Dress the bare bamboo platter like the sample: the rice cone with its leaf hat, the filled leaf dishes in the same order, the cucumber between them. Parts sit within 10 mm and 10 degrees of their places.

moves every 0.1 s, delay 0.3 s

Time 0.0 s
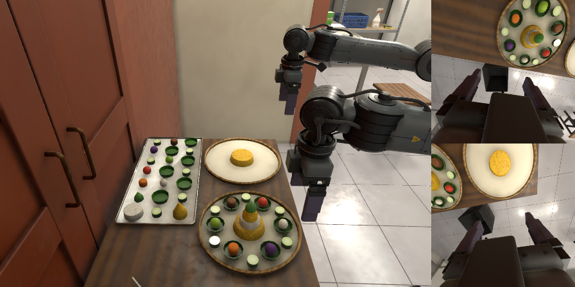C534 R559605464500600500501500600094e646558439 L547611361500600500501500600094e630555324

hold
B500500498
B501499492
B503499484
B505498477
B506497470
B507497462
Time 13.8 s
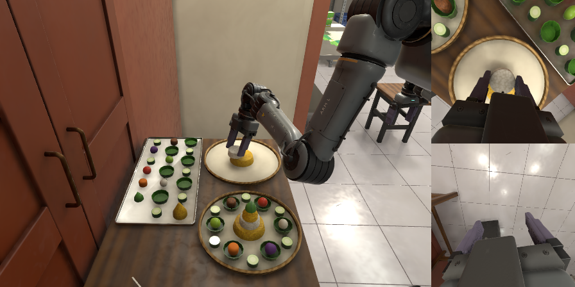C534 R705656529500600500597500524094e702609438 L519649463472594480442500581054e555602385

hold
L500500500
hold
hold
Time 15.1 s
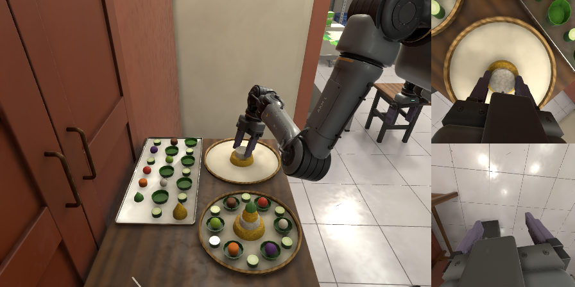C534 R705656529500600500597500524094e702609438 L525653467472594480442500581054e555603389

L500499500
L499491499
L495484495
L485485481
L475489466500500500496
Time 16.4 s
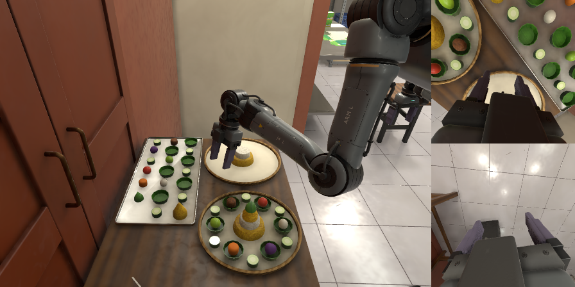C534 R705656529500600500597500524094e702609438 L502646437481597485435499576055e569604377

L468504458505493494500
L468504459505494495500
L471504462504494496500
L475504468504494496500
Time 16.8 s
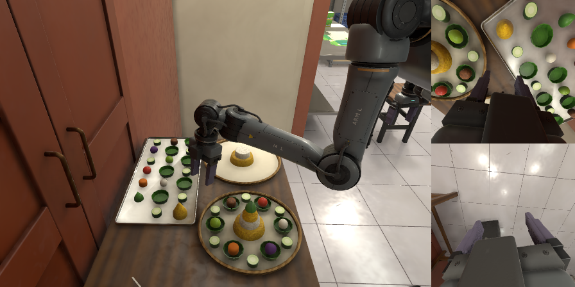C534 R705656529500600500597500524094e702609438 L486647415492599492427499568055e575608391

L482504477504494496500
L488503487503496497500
L494502494501498498500
hold
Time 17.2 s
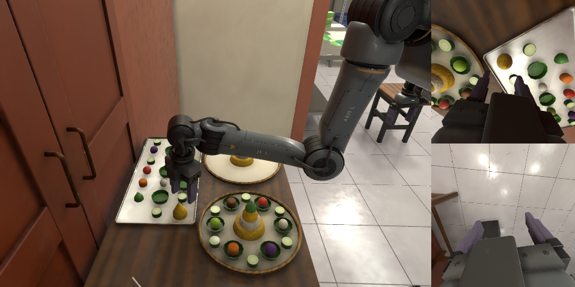C534 R705656529500600500597500524094e702609438 L476648402498600498421500562055e568607396

hold
hold
L500506500
L500513500
L500517500
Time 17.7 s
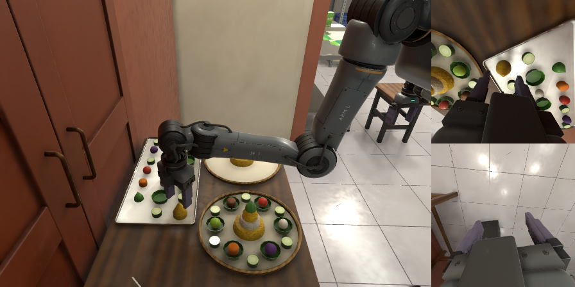C534 R705656529500600500597500524094e702609438 L474649399501600500420501560055e563606398

L500518500
L500516500
L500514500
L500512500500500501500
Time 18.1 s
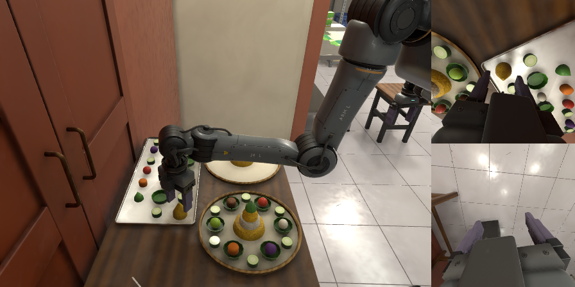C534 R705656529500600500597500524094e702609438 L474654399501600500420501560055e564607399

L500509500
L500506500
L500504500
L500502500
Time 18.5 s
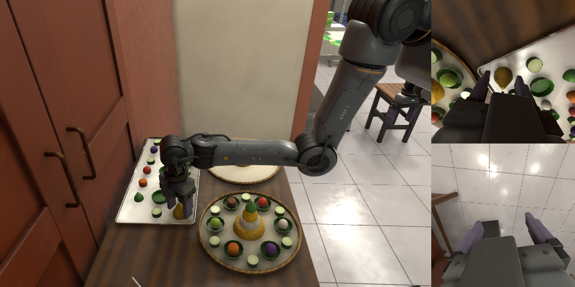C534 R705656529500600500597500524094e702609438 L474660399500600500420500560055e564607400

hold
L500500500500500500487
hold
hold
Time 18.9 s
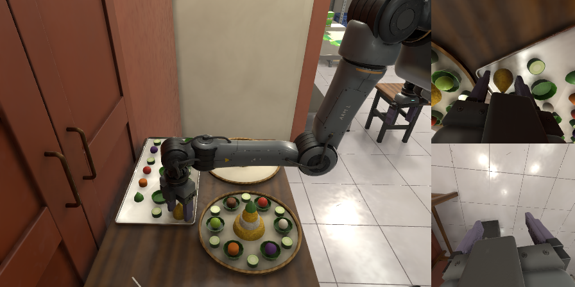C534 R705656529500600500597500524094e702609438 L474662399500600500420500560055e564607400

hold
L500498500
L501491501
L503483504
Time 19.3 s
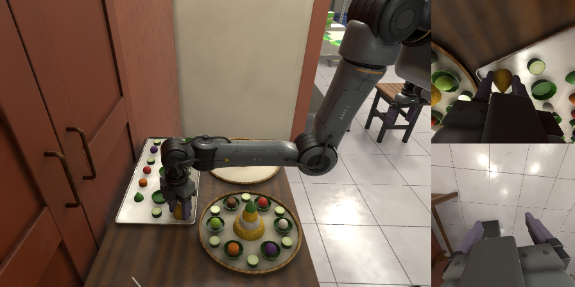C534 R705656529500600500597500524094e702609438 L474662399500600500420500560043e564607400

L512481517
L523482531
L531486540
L533489543500499499500e524503499
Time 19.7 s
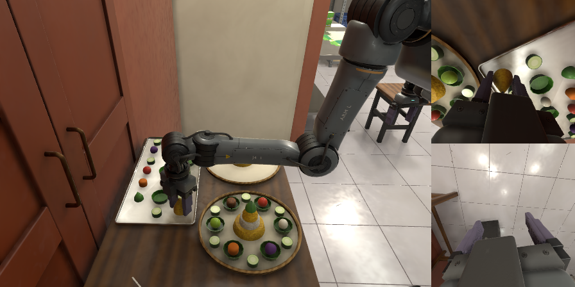C534 R705656529500600500597500524094e702609438 L475657401500600500420500560043e565607400

L533491544e521502499
L533492544501499500500
L533493544501498500500
L533494544
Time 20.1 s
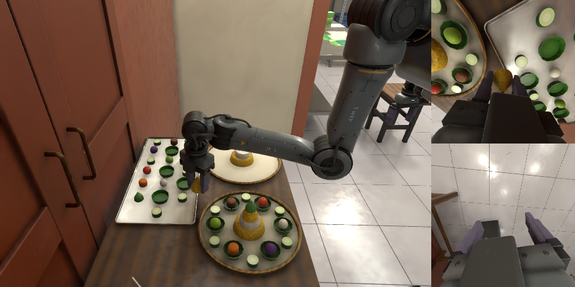C534 R705656529500600500597500524094e702609438 L491650421500600499419500559043e577609398

L532495544500498500500
L532496544
L533496544500498499500
L533497544
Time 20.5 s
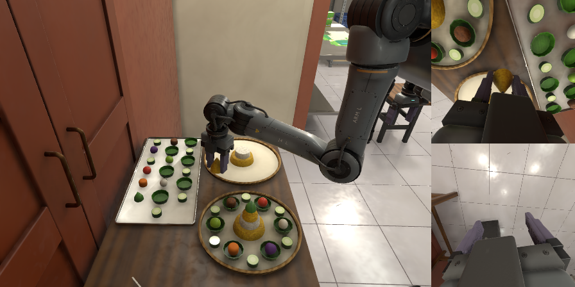C534 R705656529500600500597500524094e702609438 L504648438499600500418500557043e581609395

L530498541501499500500
L526499536501498500500
L518499526
L511499516
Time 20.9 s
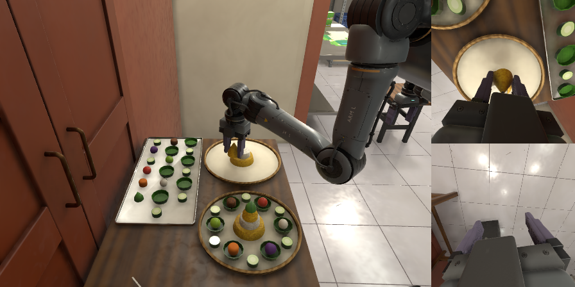C534 R705656529500600500597500524094e702609438 L518647458500600499417500555043e579608394

L505500507
L501500502
hold
hold
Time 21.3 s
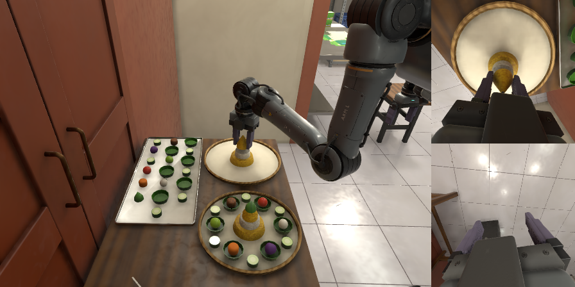C534 R705656529500600500597500524094e702609438 L526646468500600500416500554043e577608396

L500503500
L500507500
L500508500
L500506500
L500504500
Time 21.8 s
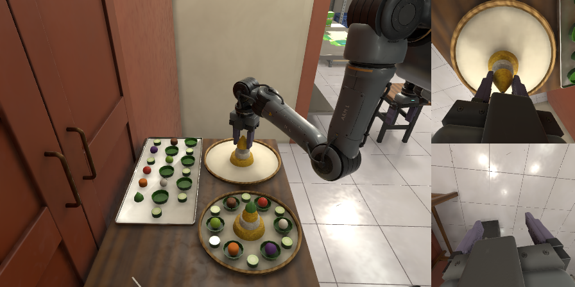C534 R705656529500600500597500524094e702609438 L526647468500600500416500554043e578609396

L500503500500500500504
hold
L500499500
L500491500
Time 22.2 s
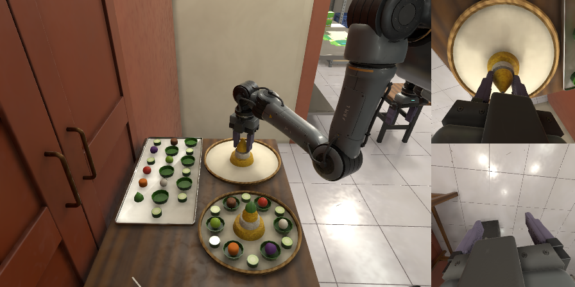C534 R705656529500600500597500524094e702609438 L526650468500600500416500554043e578609396

L499481499
L494470496
L485465492500500500495
L471477483499503501500
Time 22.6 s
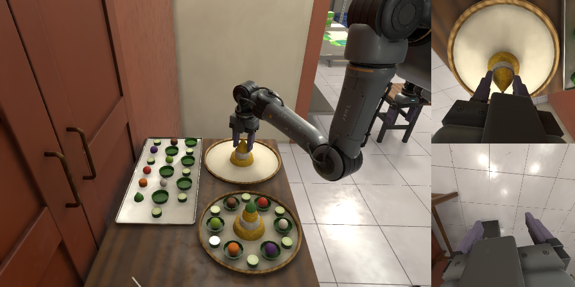C534 R705656529500600500597500524094e702609438 L526647468500600500416500554047e577608396

L458492475498506502500
L454502471498508502500
L453505472498510502500
L453507472498512503500
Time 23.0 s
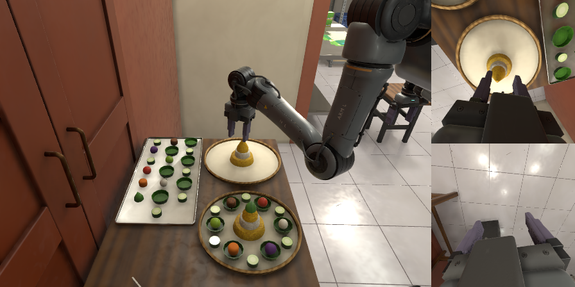C534 R705656529500600500597500524094e702609438 L519636464499600500417499555047e573608397

L452508472498513504500
L452508471497513505500
L452509471497514505500
L453510472497514504500
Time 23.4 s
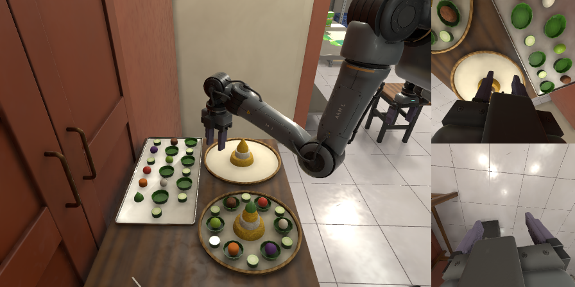C534 R705656529500600500597500524094e702609438 L498638451496600498426499567042e568608399

L453510472497514504500
L452511472498514505500
L453512472498514505500
L454512473497514504500
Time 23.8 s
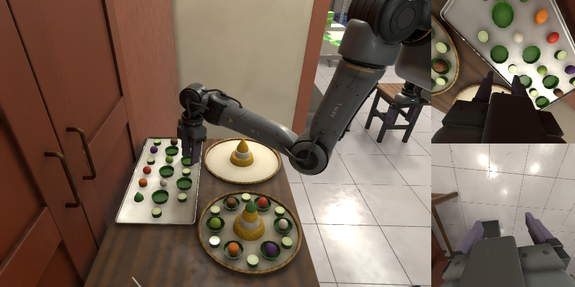C534 R705656529500600500597500524094e702609438 L477642438490599495442498581042e561606401

L453512473497513504500
L457511476498512504500
L463510479498511504500
L473508484498509504500
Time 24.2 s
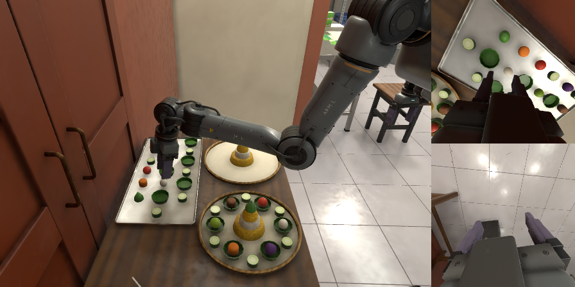C534 R705656529500600500597500524094e702609438 L456647426483598494461498592042e552603402

L483505490499508503500
L492502496
hold
L499500500
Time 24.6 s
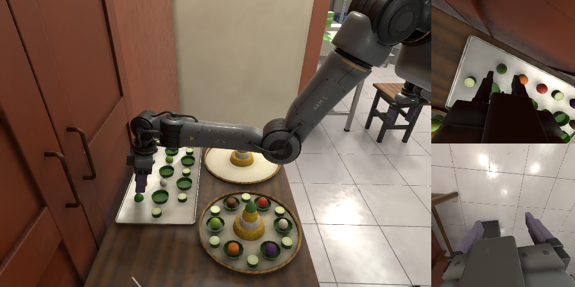C534 R705656529500600500597500524094e702609438 L440651416477597495476500597042e541598401

hold
L500501500
L500507500
L500514500
L500517500
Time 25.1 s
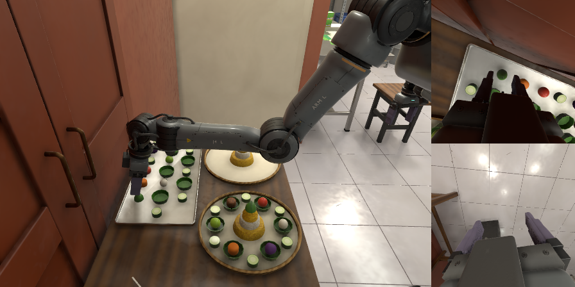C534 R705656529500600500597500524094e702609438 L438652415476597495480500598042e540597401

L500518500
L500514500
L500509501e498499496
L500504501e499499496
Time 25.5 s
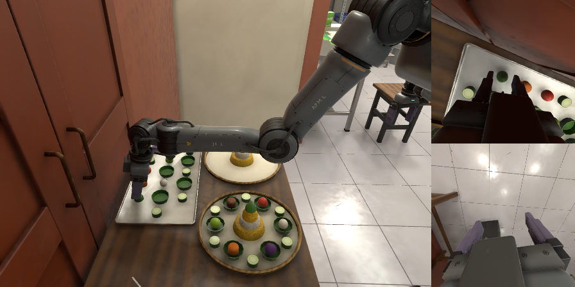C534 R705656529500600500597500524094e702609438 L438657415476597495480500598042e540597401

hold
hold
L500501500499501500485
hold
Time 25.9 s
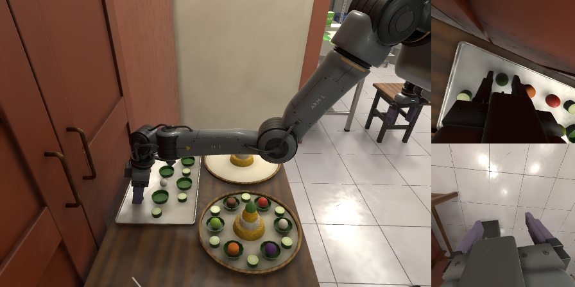C534 R705656529500600500597500524094e702609438 L438661415476597495480500598042e539597400

L500500499500500500500
hold
hold
hold
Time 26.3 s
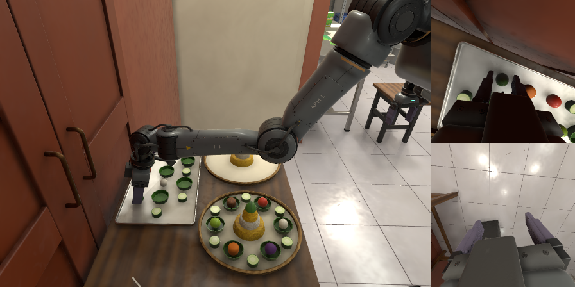C534 R705656529500600500597500524094e702609438 L438662415476597495481501598042e539597400

L500498501
L501491501
L503484502
L515480509
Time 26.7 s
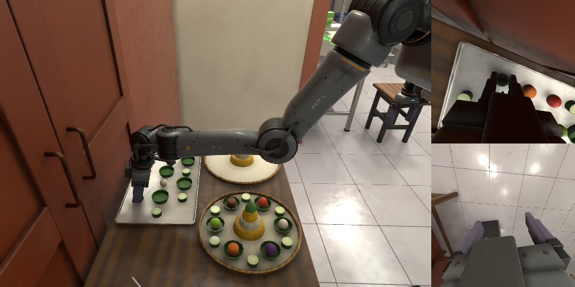C534 R705656529500600500597500524094e702609438 L438662415476597495480500598028e539597400

L529480517
L539483523
L542485525
L543486526500501500500
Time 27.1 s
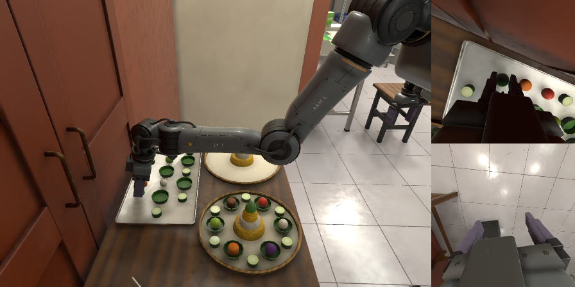C534 R704656529500600500597500524094e702609438 L442654418475597495480500598028e546600400

L543487527
L544487526500501499500
L544487527
L543488527500501500500
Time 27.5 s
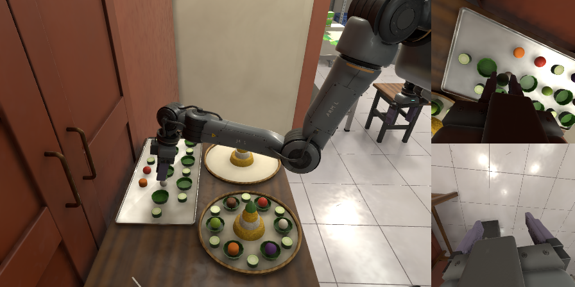C534 R705656529500600500597500524094e702609438 L459648428475597495481500598028e557605399

L544489526500502500500
L544490526
L544491527500501499500
L544491527500501499500
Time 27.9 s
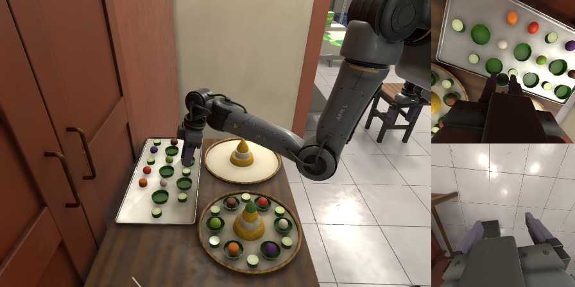C534 R705656529500600500597500524094e702609438 L478642440475597495483500598028e567607395

L544491527500501499500
L544493527500502499500e501499495
L544494527e499499498
L540498524500501500500e496499499
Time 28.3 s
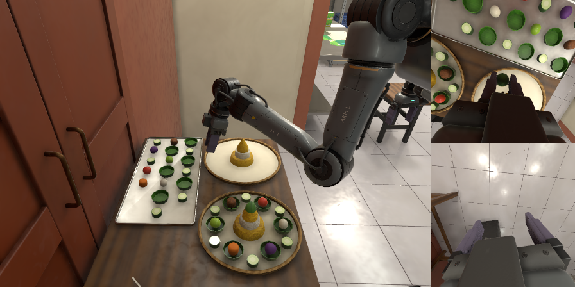C534 R705656529500600500597500524094e702609438 L498637451475597496484500599028e570607389

L534501521e495500500
L525502515e496500502
L516501510501501499500e498500502
L508501505e500500502
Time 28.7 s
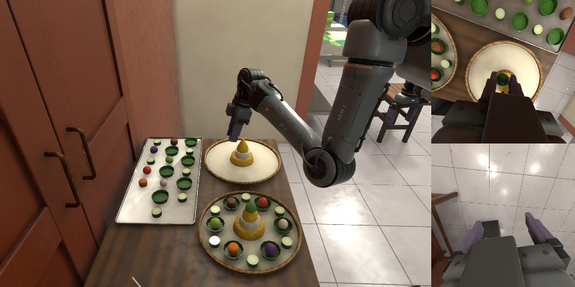C534 R705656529500600500597500524094e702608438 L517635463475597496487500599028e569606387

Le501500501
hold
hold
L500506500
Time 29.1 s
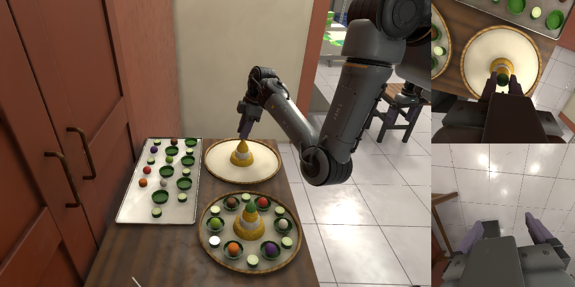C534 R705656529500600500597500524094e702609438 L524635467475597497488500599028e567606387

L500511500
L500512500
L500511500
L500508501
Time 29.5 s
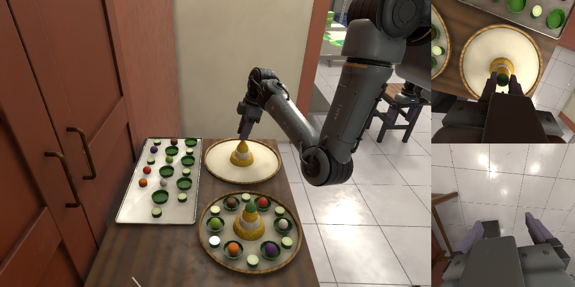C534 R705656529500600500597500524094e702608438 L524637468476597497488500599028e568606387

L500505500500500500505
hold
hold
hold
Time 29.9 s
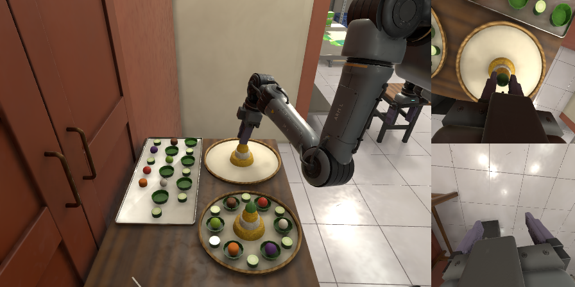C534 R705656529500600500597500524094e702608438 L525641468476597497488500599028e568606386

L500499500
L500491500
L497483500
L484478499
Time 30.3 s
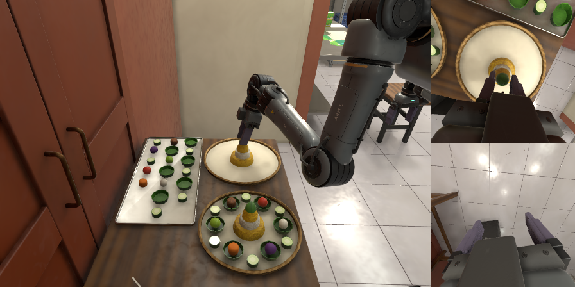C534 R705656529500600500597500524094e702608438 L524642468476597497488500599033e568606385

L470478498500499500533
L458490496500496498500
L452505496501492496500
L452516496502489495500
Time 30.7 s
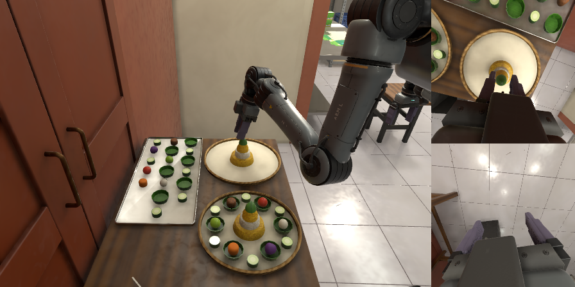C534 R705656529500600500597500524094e702608438 L520634467476597497488500599033e568606388

L453523495502486494500
L454528496503485494500
L456529497503485494500
L461527497502485493500
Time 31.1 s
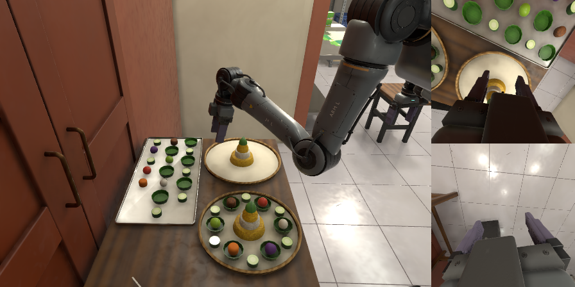C534 R705656529500600500597500524094e702608438 L499637465483598496474499597066e566607399

L466523497502486494500
L475517498502487495500
L485512498502490496500
L493506499501494498500
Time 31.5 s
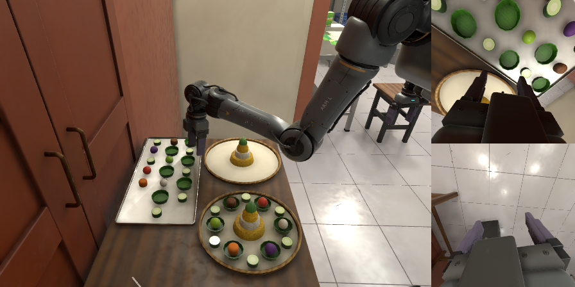C534 R705656529500600500597500524094e702608438 L481649464495600498453500588066e559605412

hold
hold
hold
L500506500
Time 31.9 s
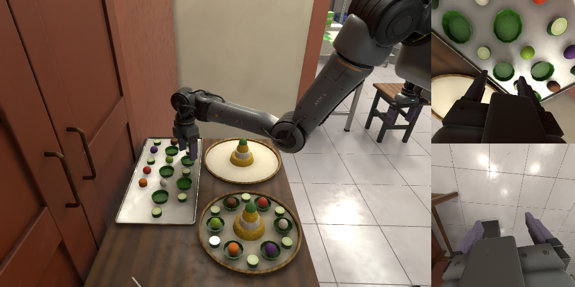C534 R705656529500600500597500524094e702608438 L475653463501600500442501581066e553602418

L499511500
L500514500
L500514500
L500512500
L500508501
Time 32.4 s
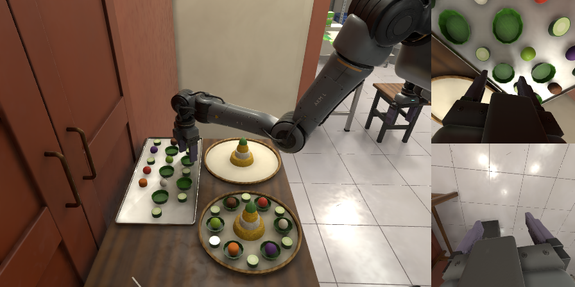C534 R705656529500600500597500524094e702608438 L475657463500600500442501581066e553602418

hold
hold
L500500499500500500484
hold
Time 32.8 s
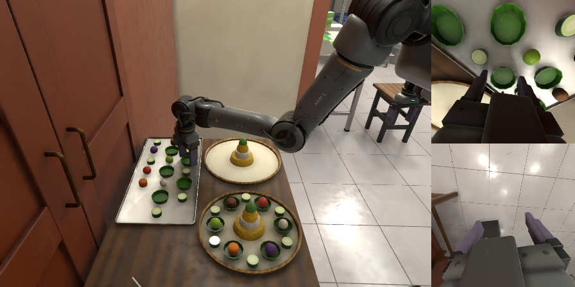C534 R705656529500600500597500524094e702608438 L475661463500600500442501581066e553602419

L500500500
hold
hold
hold
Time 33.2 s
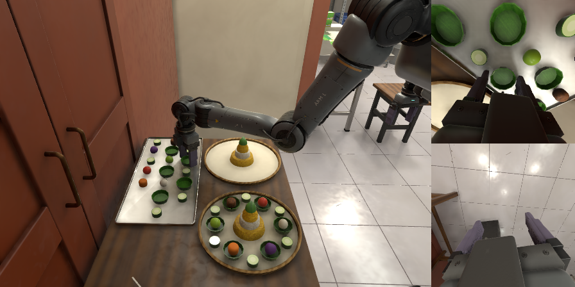C534 R705656529500600500597500524094e702608438 L475661463500600500442501581056e553602419

L500499500500500501495
L500493500
L503488500
L514484502
L528484505
